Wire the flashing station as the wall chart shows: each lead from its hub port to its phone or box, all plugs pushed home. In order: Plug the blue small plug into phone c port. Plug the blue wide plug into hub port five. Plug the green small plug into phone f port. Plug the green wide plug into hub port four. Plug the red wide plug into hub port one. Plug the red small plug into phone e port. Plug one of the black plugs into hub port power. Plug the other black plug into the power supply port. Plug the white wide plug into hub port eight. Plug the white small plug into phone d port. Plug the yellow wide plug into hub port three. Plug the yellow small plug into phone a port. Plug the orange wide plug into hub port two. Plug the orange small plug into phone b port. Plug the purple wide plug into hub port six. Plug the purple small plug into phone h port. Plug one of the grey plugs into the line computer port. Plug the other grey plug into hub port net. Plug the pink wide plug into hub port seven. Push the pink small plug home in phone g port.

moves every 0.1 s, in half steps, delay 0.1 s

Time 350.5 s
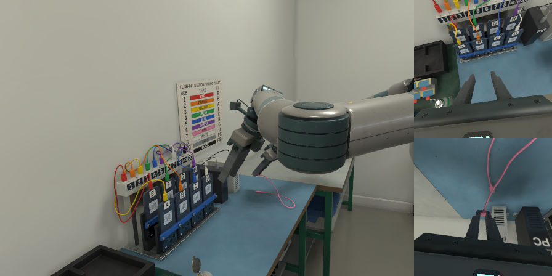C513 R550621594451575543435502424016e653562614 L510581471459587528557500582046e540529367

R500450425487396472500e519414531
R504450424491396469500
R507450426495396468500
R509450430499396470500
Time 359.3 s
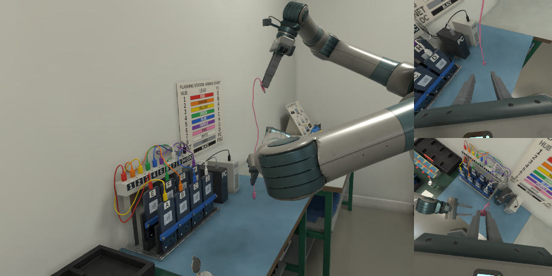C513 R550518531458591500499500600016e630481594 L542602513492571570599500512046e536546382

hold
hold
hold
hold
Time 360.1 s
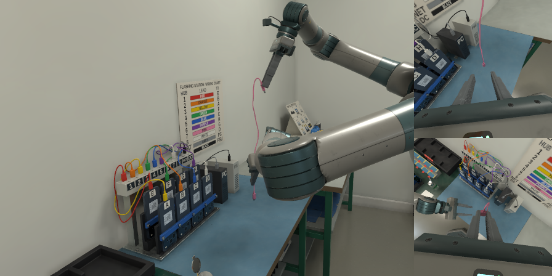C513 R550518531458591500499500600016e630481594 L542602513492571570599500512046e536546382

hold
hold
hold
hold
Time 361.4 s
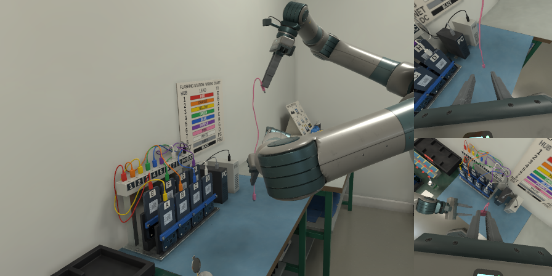C513 R550518531458591500499500600016e630481594 L542602513492571570599500512046e536546382

L513538530492484499500
L513554543488476500500
L512568553484470499500
L511576557483468497500
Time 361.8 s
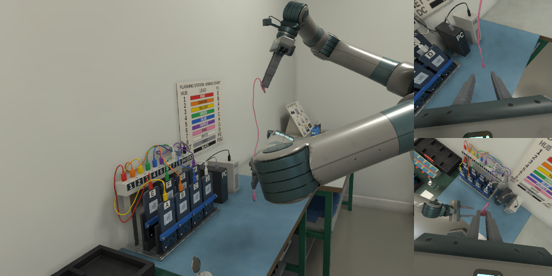C513 R550518531458591500499500600016e630481594 L543608517487574566598500519046e534551390

L507572558483468497500
L500566555485472496500
L496550551490480498500
L489534546494488499500
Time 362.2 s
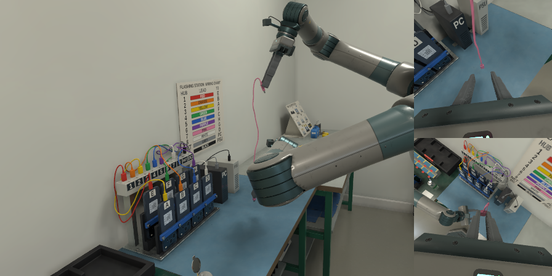C513 R550518531458591500499500600016e630481594 L543622528477581554592500539046e534562412

L486520543
L485514537
L488508528
L493504519
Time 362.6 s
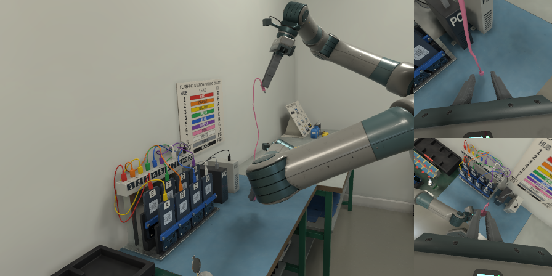C513 R550518531458591500499500600016e630481594 L541626535476582552591500542046e535564418

hold
hold
hold
hold
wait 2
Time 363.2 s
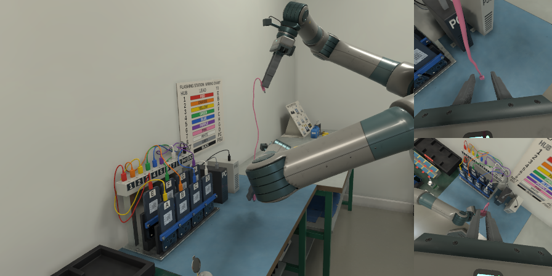C513 R550518531458591500499500600016e630481594 L540627537476582552591501542046e535564421

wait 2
L499498496504500499500
L497498494506498501460
L497498494506498501460
L500498498502500502466
L500498500
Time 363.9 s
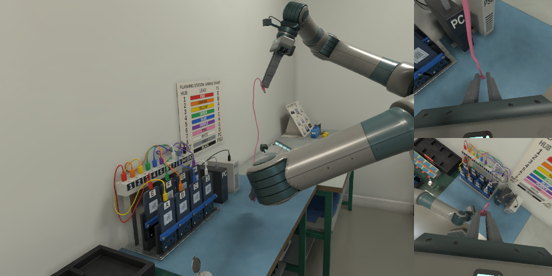C513 R550518531458591500499500600016e630481594 L539627537475580554590500543012e535565418

hold
hold
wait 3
R491496520 L499488492
R475492546 L494476485
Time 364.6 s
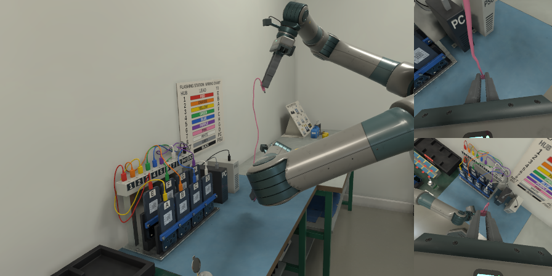C513 R550518531458591500499500600016e630481594 L539627537475580554591500542012e535565419

R454490582500502500500 L485456468500498500500
R442488606500504502500 L476438451500496500500
R449492601501510504500 L465426429498492498500
R466496578501516506500 L458418409498486498500
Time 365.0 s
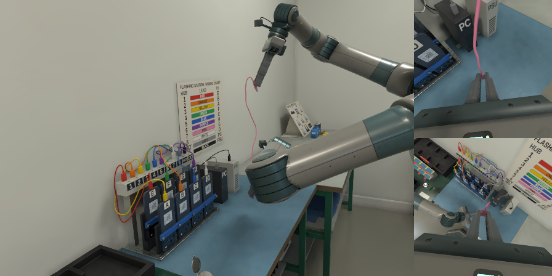C513 R543517543459591499500500600016e630484597 L537621532474580554590500543012e534561414

R487502545501522508500 L453414392498480500500
R501504520502526510500 L449414382500476500500
R509508507504528510500 L449414378500476500500
R512510502503530508500 L446416377500474500500
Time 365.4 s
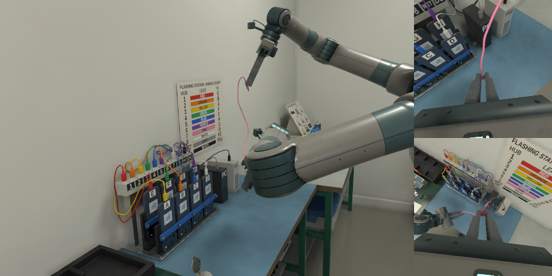C513 R538517554455589506513501599016e633485599 L527605512468580550584500554012e533548393

R512516500501528506500 L445416379500474500500
R512524498501526508500 L443414379498474500500
R509544493503522508500 L440410386498476500500e527434411
R508564487504518510500e490520504 L436406391498476500500
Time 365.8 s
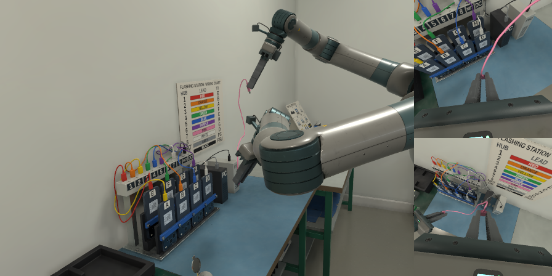C513 R540520554453587514528500596016e633485599 L519592494462580546576500565012e536541379

R505584481504514510500e484530502 L433402397500476500500
R503596479504510510500 L432398401500476500500
R503598477504508510500 L435402407500476500500
R503592479503506508500 L438408415498478500500
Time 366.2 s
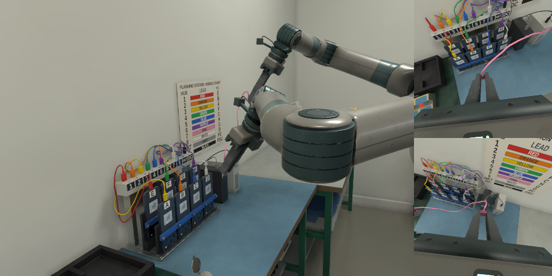C513 R540533551449584521537500593016e631489599 L507576475456581539566500575012e542530364

R503572483501506508500 L453428432500482500500
R502550490 L469448454500488500500
R503526493 L484472474
L495486491
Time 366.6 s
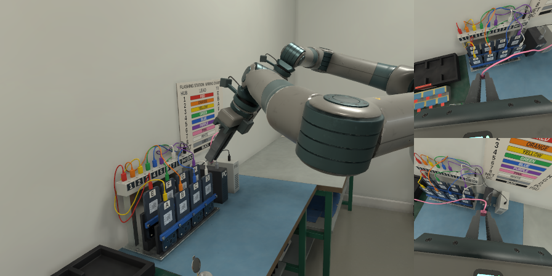C513 R540548547446581524541500591016e627496600 L497562461452581534557499582012e546525357

hold
hold
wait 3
L505496503
R504498501502502502500
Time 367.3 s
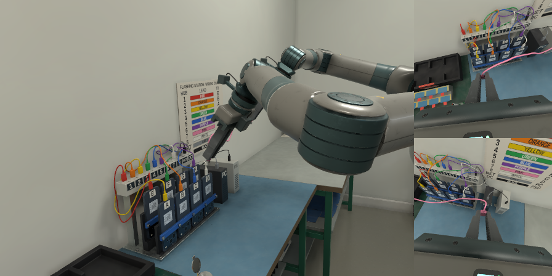C513 R540549547446581524541500591016e627496600 L497561461452581534557500582012e546525357

hold
hold
R502498502500500500500
hold
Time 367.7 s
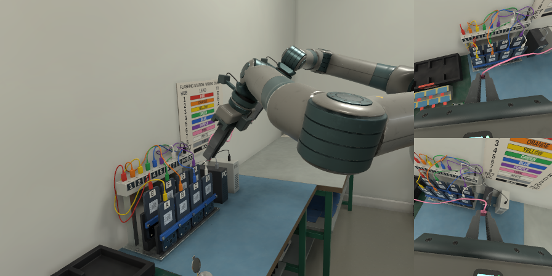C513 R540549547446581525542500591016e627496599 L497561461452581534557500582012e546525357

hold
B502503500
B507514500
B515527499
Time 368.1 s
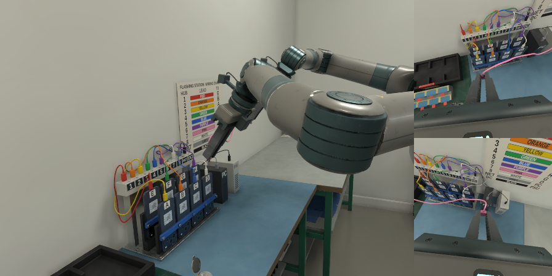C513 R540548547446581524541500591016e626496599 L496560461451581534557500582012e546525357

B522539499
R491502491 B525546499
B525547499
B523542500
